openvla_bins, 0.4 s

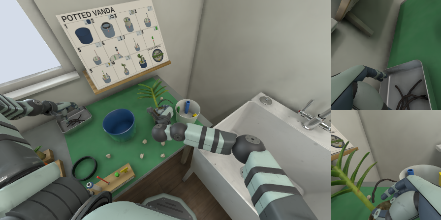R -27 -12 680, -50 -29 82, 84 -40 37, 12, tips 13 22 104, 13 57 106, 5 37 62, -9 34 56. L -506 26 724, 1 63 78, -12 78 -62, 81, tips 13 11 103, 20 -85 105, 5 -90 105, -8 -34 55. Base. Head 15 51. Camera 1446, 0 -62 -78

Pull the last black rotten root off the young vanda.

119 128 140 127 136 135 37 128 128 128 128 128 128 128 128 128 128 128 128 128 128 128 128 128 128 255 128 128 128 128 128 128 128 128 128 128 128 128 128 128 128 128 128
